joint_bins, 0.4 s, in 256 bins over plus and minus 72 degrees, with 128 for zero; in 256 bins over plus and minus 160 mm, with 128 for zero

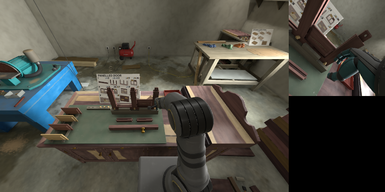R joints -31 19 -24 122 1 0 10, 514 66 198, 8 -1 -100, 100 0 8, 40, tips 13 13 105, 20 65 105, 5 66 105. Torso joints 581. Base. Head 0 45. Camera 21 159 806, 71 0 -71, 0 -100 0

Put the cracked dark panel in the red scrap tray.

115 147 123 94 136 154 136 127 128 128 128 128 128 128 128 128 128 128 128 128 128 128 128
